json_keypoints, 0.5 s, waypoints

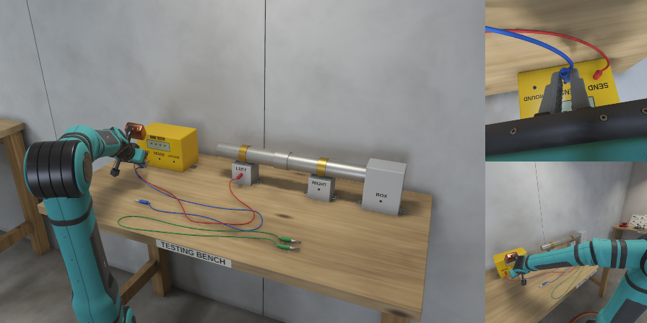R 625 91 67, 71 -10 -70, 15 99 0, 13. Camera -767 -556 761, 89 16 -42, 17 -99 -1
{"arm": {"points": [539.7, 104.0, 150.3, 622.7, 75.4, 66.8, 627.4, 107.6, 66.8]}}

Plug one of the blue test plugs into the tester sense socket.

{"arm": {"points": [555.1, 118.7, 137.6, 636.3, 87.3, 54.4, 641.4, 106.9, 54.4]}}
